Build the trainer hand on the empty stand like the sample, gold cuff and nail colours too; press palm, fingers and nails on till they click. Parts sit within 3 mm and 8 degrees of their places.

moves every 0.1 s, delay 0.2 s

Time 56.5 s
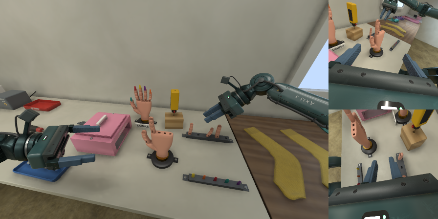C532 R547573356430570512517500599033e617545282 L447567317592522532533500406110e364542233

R541526523e493508509
R527527523
R513522520
R504513513
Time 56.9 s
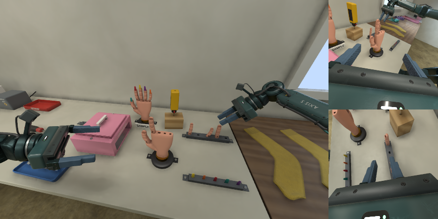C532 R564583364430570512517500599033e615549284 L447567317592522532533500406110e364541233

hold
hold
hold
hold
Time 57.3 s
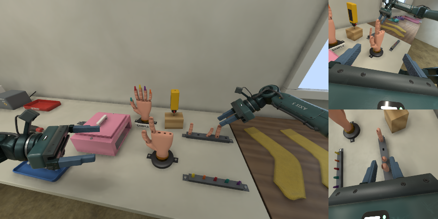C532 R565587368430571512517500599033e613550286 L447567317592522532533500406110e364542233

hold
R499499501
hold
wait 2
R500510498
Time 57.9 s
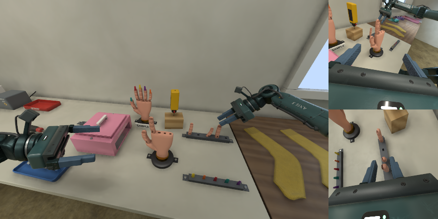C532 R564587368430571512517500599033e613550287 L447567317592522532533500406110e364542233

R500519497
R501524498
R500522499
R500514500
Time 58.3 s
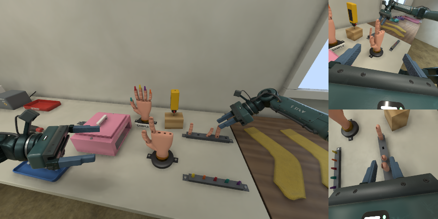C532 R564593367430571512517500599033e613552286 L447567317592522532533500406110e364542233

hold
hold
R499500500500499500467
hold
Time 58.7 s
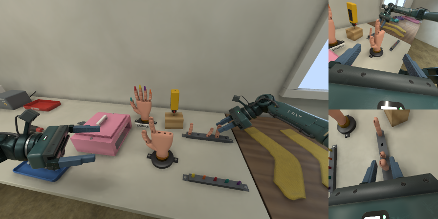C532 R565596367430571512517500599033e612554286 L447567317592522532533500406110e364542233

hold
hold
hold
hold
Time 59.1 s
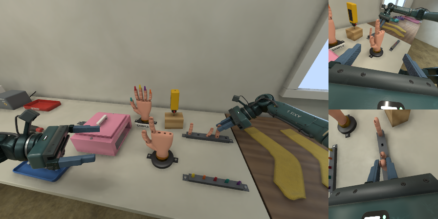C532 R564596367430571511516500599017e612554286 L447567317592522532533500406110e364542233

R500490499
R500479498
R498467489
R496463479
R490463468
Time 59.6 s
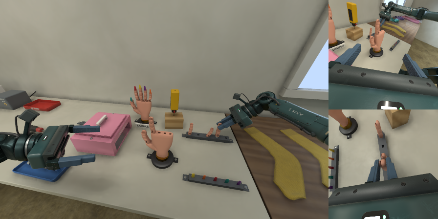C532 R564591366430571512516500599017e614551285 L447567317592522532533500406110e364542233

R481468463500500500500
R468472470
R456475481e500488502
R449476489
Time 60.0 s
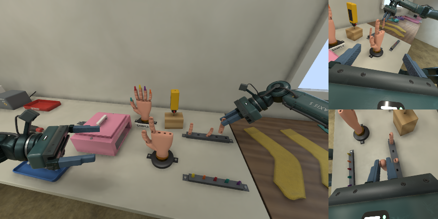C532 R558576353431571512517499599017e621546276 L447567317592522532533500406110e364542233

R448476490
R448476491
R448476492
R448476492
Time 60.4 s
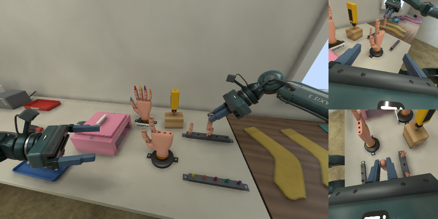C532 R538566348430571512516500599017e617541282 L447567317592522532533500406110e364541233

R449476491
R449477491
R448479491
R449489488e474486520
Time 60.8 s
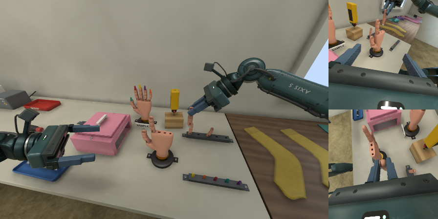C532 R516556344430571512516500599017e608537292 L447567317592522532533500406110e364541233

R453502486
R464513488
R478518492
R491513496
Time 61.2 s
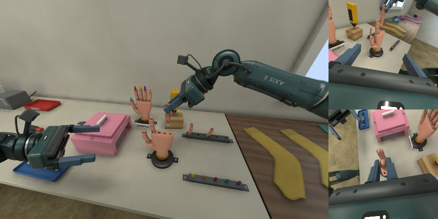C532 R496554339430571512516500599017e598533299 L447567317592522532533500406110e364542233

R497505499
hold
hold
R501501502
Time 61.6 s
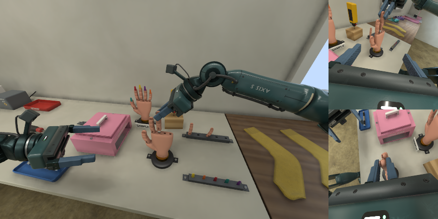C532 R492558338430571512516500599017e597535300 L447567317592522532533500406110e364542233

R501503503
R500505503
R500507501
R500509500
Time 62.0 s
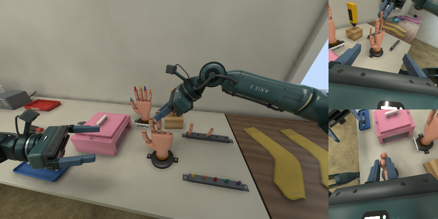C532 R492559339430571512516500599017e597535300 L447567317592522532533500406110e364541233

R500511500
R500514500
R500515500
R500520500499500499500
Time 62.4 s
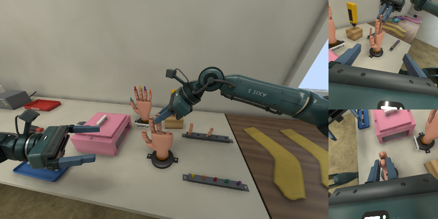C532 R492563339430570512516500599017e597537300 L447567317592522532533500406110e364542233

R500525501
R500526501
hold
hold
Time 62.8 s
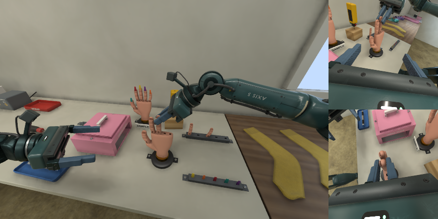C531 R492563340428568513516499599017e598539300 L447567317592522532533500406110e364542234

R500518501
R500511501
R500504501
R500498501
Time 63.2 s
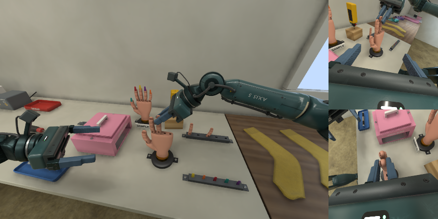C532 R492563339428568513516499599017e598539300 L447567317592522532533500406110e364542234

R500497501
hold
hold
hold
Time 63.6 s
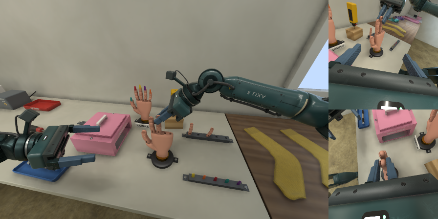C532 R492563339430571511516500599017e597538300 L447567317592522532533500406110e364542233

R500496501500501499513
hold
hold
hold
hold
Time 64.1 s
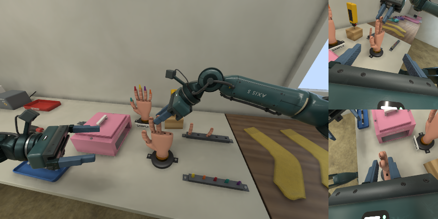C532 R492562339431571512517499599030e597537300 L447567317592522532533500406110e364542233

hold
R505488500
R511478501
R523486510
R533504520e515505490
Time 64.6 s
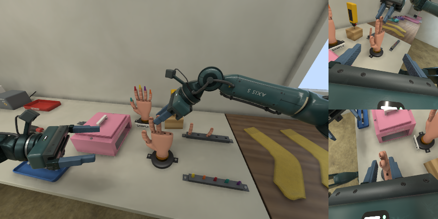C532 R493559339431571512517500599030e598535299 L447567317592522532533500406110e364541233

R539520527e517513489
R538527528499500501503e514517492
R538531528
R537531528500500500500
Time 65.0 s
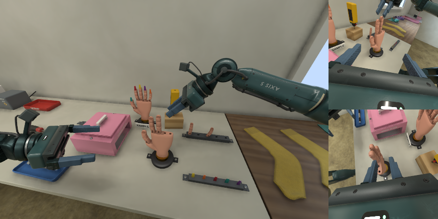C532 R506562347431571512517500599030e604540296 L447568317592522532533500406110e364541233

R537530528
R536531528
R532532530
R526532531
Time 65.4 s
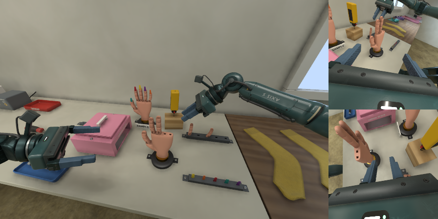C532 R522575359430571511516500599033e606547294 L447568317592522532533500406110e364542233

R517529528
R508523521
R502512512
hold
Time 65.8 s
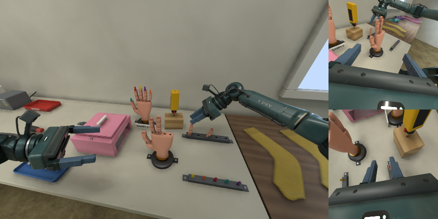C532 R532587371430571511516501599033e600552297 L447568317592522532533500406110e364542233

R501500501
hold
R500502500
R500508499500502500500
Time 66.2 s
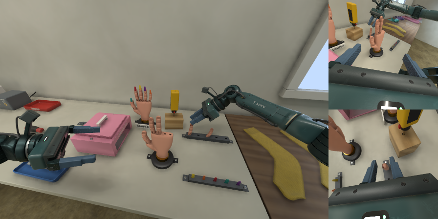C532 R532589373430571512517500599033e599553297 L447568317592522532533500406110e364542233

R499516499500503500500
R500521499
R500520500
R500513500
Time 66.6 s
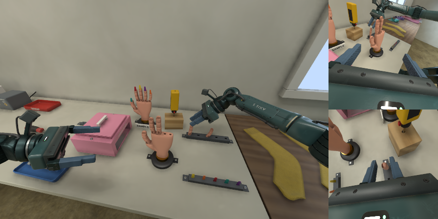C532 R532594373431571513519500598033e600555297 L447568317592522532533500406110e364542233

hold
hold
R500500500501500500467
hold
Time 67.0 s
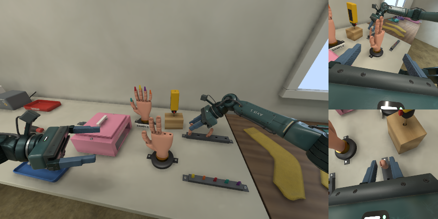C532 R532598373431571513519500598033e600557296 L447568317592522532533500406110e364542233

R500500500500500500500
hold
hold
hold
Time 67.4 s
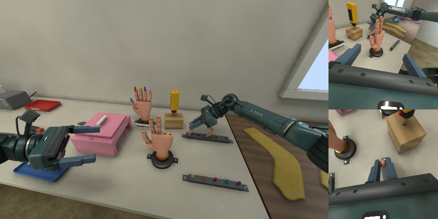C532 R532598373431571514519500598016e600557296 L447568317592522532533500406110e364542233

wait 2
R500491500
R500481498
R499469492
R497464483
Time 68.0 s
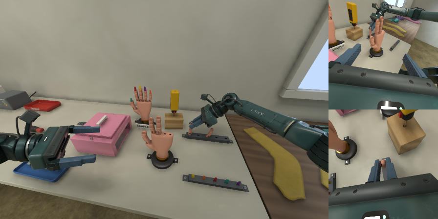C532 R532594373431571514519500598015e600555296 L447568317592522532533500406110e364542233

R493464470e521481487
R489469461
R482468462
R475465468
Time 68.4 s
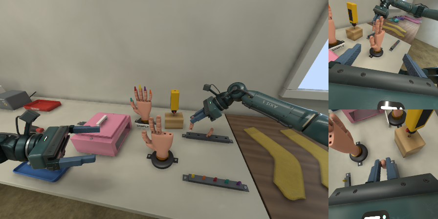C532 R529580361431571514520499598015e608547291 L447567317592522532533500406110e364542233

R470463473499498500500
R469463476
R468462477
R468465476500499500500
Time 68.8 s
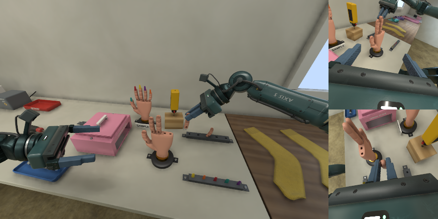C532 R518565349431571513518500598015e609541291 L447567317592522532533500406110e364541233

R464478476
R463495478
R470510484
R481516491
